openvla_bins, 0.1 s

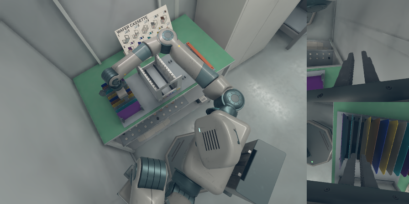R -171 -26 1007, 12 36 92, -51 -78 37, 12. L -85 303 589, -30 51 81, -59 57 -58, 20. Base. Camera 1948, -12 -37 -92

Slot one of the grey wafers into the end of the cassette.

128 128 128 128 128 128 23 128 128 128 128 128 128 40 128 128 128
